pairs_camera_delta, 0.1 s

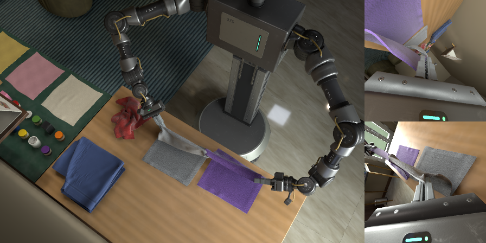R -96 23 1684, 48 82 31, -86 37 34, 3. L 335 262 1561, -90 -5 44, -44 6 -90, 3. Base. Camera 2482, -3 -45 -89

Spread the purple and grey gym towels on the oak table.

R: position x=-12 y=+25 z=+8 rotation rx=+2.4 ry=+3.6 rz=+2.6 grip=-3 | L: position x=-8 y=+22 z=+9 rotation rx=+1.5 ry=+2.7 rz=-5.9 grip=-2 | base forward=+0 left=+0 turn_left=+0.0
